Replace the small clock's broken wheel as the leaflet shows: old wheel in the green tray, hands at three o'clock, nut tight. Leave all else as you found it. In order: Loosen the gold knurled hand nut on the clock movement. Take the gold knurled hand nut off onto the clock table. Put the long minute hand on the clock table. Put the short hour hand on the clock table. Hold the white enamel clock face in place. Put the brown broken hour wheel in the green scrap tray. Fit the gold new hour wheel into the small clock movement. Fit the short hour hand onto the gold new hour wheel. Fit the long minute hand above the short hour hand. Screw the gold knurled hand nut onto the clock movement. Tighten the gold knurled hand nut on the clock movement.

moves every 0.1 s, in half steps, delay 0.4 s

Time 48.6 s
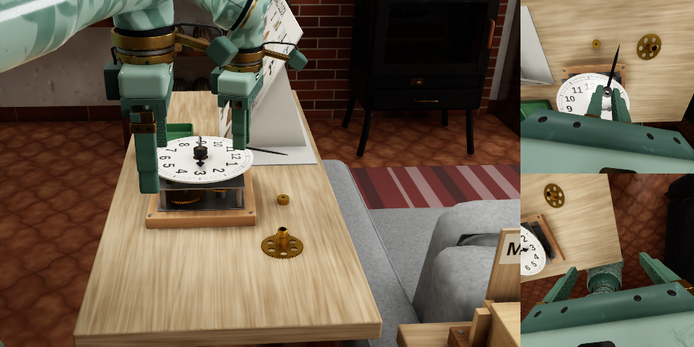C527 R471578407500600500506500400110e448524339 L496602470499600500476500403016e448538525

L516570494499508497500
L506556496
L501542498
L498526499
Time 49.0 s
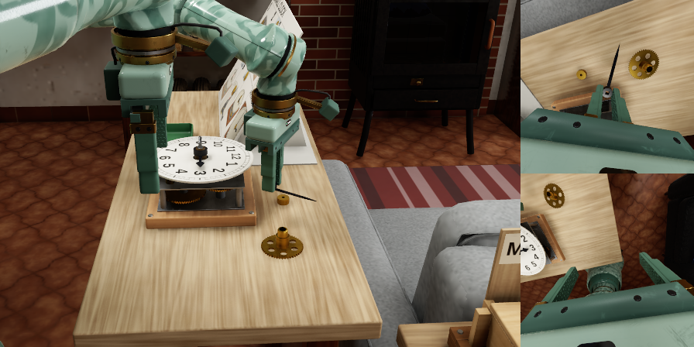C527 R471578407500600500506500400110e448524339 L507619464499600500459500409016e454552512

L499514502
L497508501
hold
hold
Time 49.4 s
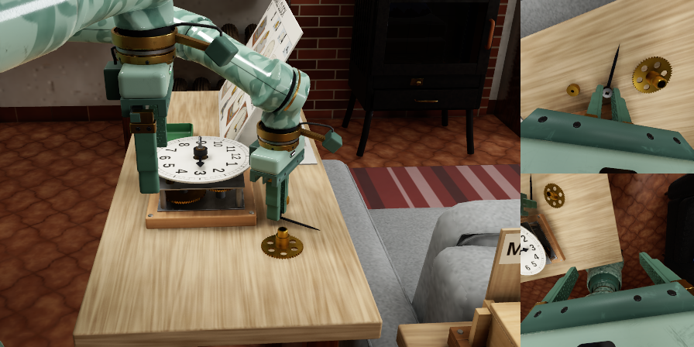C527 R471578407500600500506500400110e448524339 L509630463500600500457500410016e455560509

L500498500
hold
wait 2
R498498499500500500460 L498500499500500500520
R498498499500500500460
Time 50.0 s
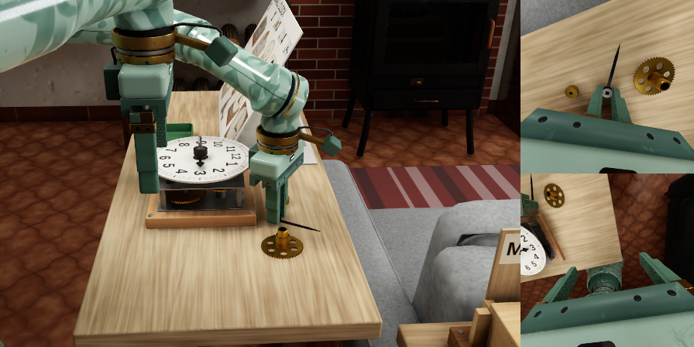C527 R471578407500600500506500400110e448524339 L509631463500600500457500410016e455561509

R500500500500500500460
R499500502500500500460
R497498501500500500460
R498498499500500500484
hold
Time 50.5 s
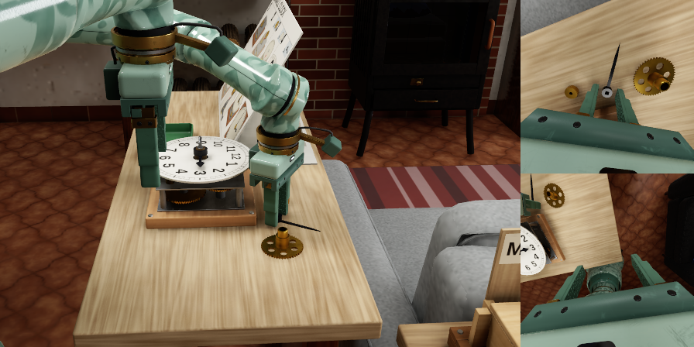C527 R471578407500600500506500400070e448524339 L509631463500600500457500410036e455561509

hold
hold
R496502514512502499500 L499490502
R495508531529504496500 L499476502
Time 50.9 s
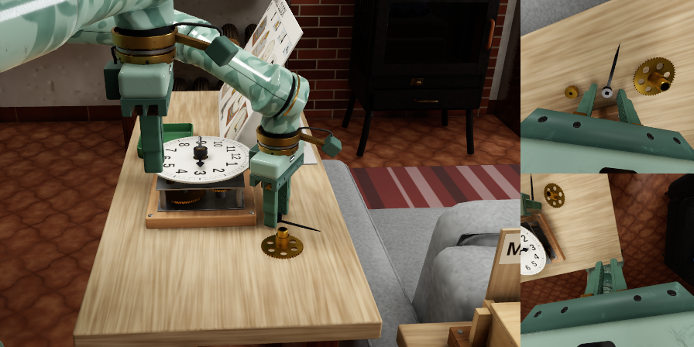C527 R471578407500600500506500400014e448524339 L509631463500600500457500410036e455561509

R493516552551508495500 L496454500500504500500
R491522575571512493500 L490430502500508500500
R491524586585514493500 L481414509500516500500
R489520590592516492500 L468410516502528501500
